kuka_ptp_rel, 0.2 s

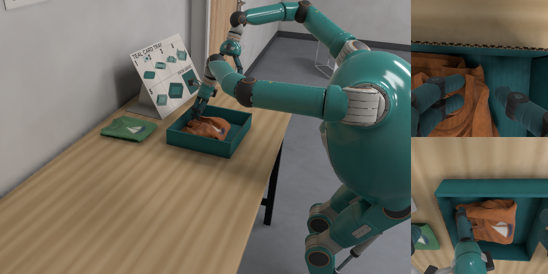R joints 129 74 -100 91 124 -64 -139, 574 -177 991, 12 37 -92, -99 9 -10, 124, tips 0 -71 146, 12 70 146, -12 70 146. L joints 109 19 -70 56 -110 81 -35, 642 -60 859, 28 -2 -96, -8 -100 0, 31, tips 0 25 145, 12 -24 147, -12 -24 147. Torso joints 406. Base. Camera 213 1318 1548, 24 -84 -48, -96 -29 3

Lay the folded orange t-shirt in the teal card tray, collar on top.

R: GRIP(124.2)
L: PTP_REL {A1 1.17, A2 0.43, A3 0.53, A4 0.30, A5 0.72, A6 1.21, A7 -0.10}
L: GRIP(31.2)
